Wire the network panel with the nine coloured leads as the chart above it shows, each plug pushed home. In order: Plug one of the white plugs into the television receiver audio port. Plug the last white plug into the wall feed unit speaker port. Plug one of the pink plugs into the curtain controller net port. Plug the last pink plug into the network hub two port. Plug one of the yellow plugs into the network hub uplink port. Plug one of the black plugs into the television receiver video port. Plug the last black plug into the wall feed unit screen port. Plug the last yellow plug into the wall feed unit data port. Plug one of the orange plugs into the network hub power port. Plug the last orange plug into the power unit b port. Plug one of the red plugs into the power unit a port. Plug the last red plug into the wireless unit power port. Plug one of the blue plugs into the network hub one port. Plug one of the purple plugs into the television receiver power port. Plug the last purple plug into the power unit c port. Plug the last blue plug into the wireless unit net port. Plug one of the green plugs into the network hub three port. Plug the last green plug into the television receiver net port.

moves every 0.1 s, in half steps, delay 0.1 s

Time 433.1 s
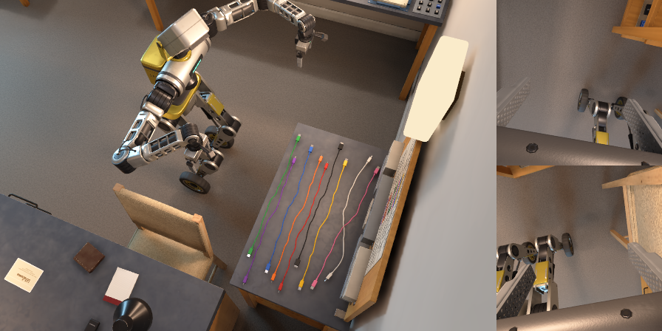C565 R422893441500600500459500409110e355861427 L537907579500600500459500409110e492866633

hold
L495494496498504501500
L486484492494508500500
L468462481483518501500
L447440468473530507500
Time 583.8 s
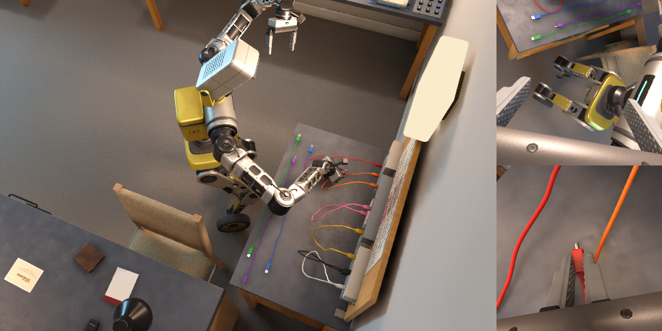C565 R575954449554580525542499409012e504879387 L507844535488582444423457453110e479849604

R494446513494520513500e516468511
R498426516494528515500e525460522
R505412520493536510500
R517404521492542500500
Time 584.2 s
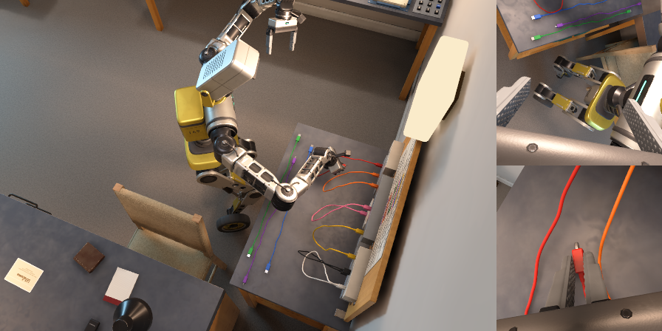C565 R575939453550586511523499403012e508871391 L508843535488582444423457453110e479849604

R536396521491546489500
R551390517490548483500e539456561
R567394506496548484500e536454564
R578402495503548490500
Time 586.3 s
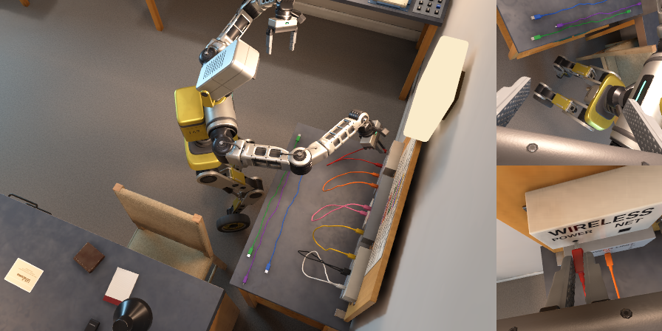C565 R611903449555580476461500408012e523860419 L508843535488582444423457453110e479849604

R521500491
R524500490
R522500489
hold
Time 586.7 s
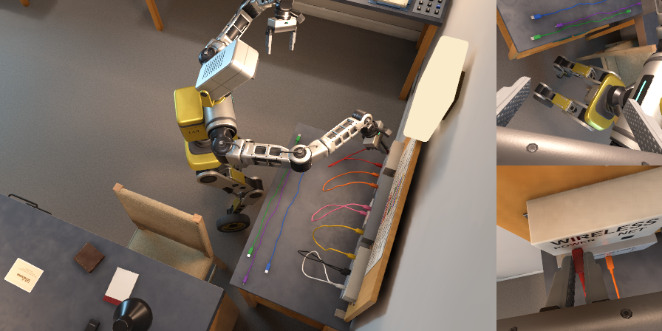C565 R613902448554581476461499408012e523861422 L507843535488582444423457453110e479849604

hold
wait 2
R509500496
R505500497499500496512
R502500499
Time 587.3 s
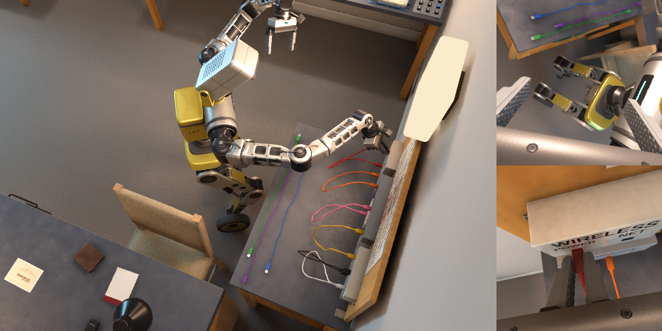C565 R613902448554581476461499408012e523861422 L507843535488582444423457453110e479849604

hold
hold
R498498499
R491488502e498486493
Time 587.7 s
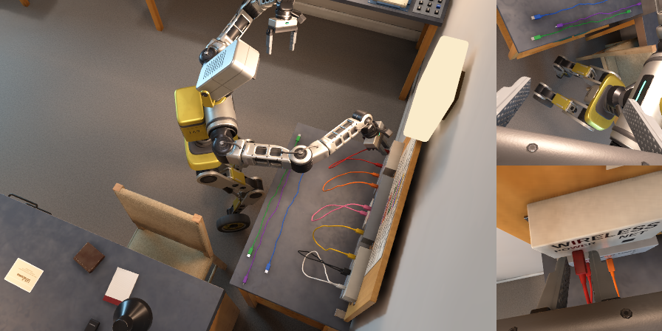C565 R614902448555580476461499408024e523861422 L508843535488582444423457453110e480849604

R482474505
R464462502502504501503
R444460491503508503500
R424468466504514507500
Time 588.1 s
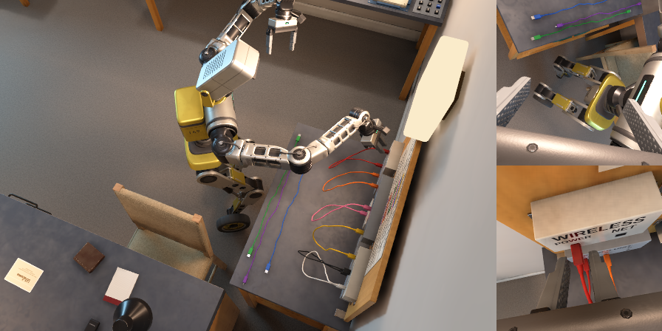C565 R609897449555580476460500408026e522857418 L508844535488582444423457453110e479849604

R408480445507520510500e465484419
R401490432509524511500e457488415
R401496431509526511500e453498418
R402506429510526509500e450510421
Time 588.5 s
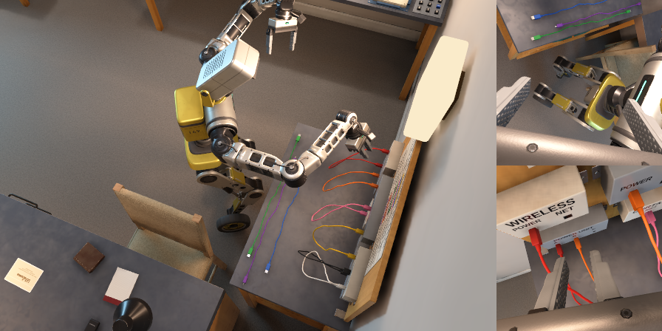C565 R587892437545585473446502416027e512854397 L507844535488582444423457453110e479849604

R399516424510528509500e441512421
R400532420508532508500
R401542422506532508500
R407546426504532507500
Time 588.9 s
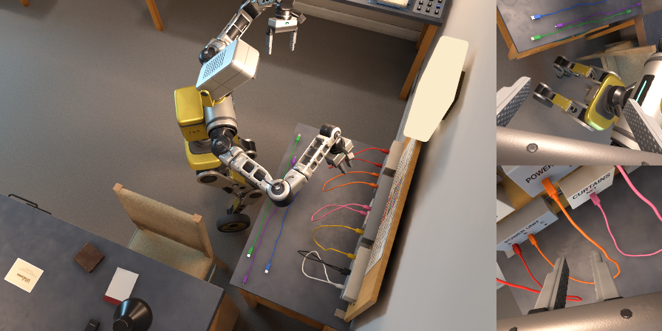C565 R568895422536589471431505428027e501856384 L507843535488582444423457453110e479849604

R411546427505530505500
R409548426507530506500
R405548423507532506500
R409546426505532504500
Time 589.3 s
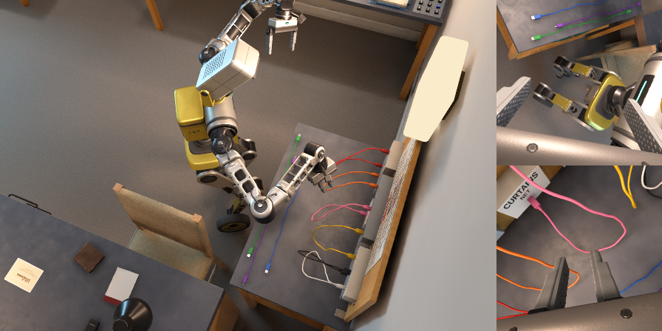C565 R548906406526591468416505446027e485863372 L508844535488582444423457453110e479849604

R412544429505530504500
R410546429505530504500
R409546426507532504500e386524484
R410548421505532504500e385526495
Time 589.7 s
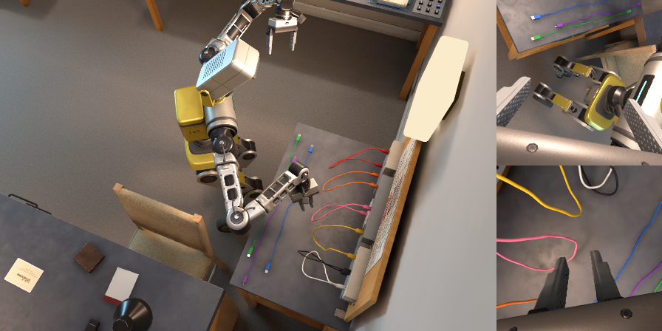C565 R528916390516593467406505467027e462867364 L508843535488582444423457453110e479849604

R417548418503532503500
R426550415501534502500
R434550411499534504500
R437550407499536504500
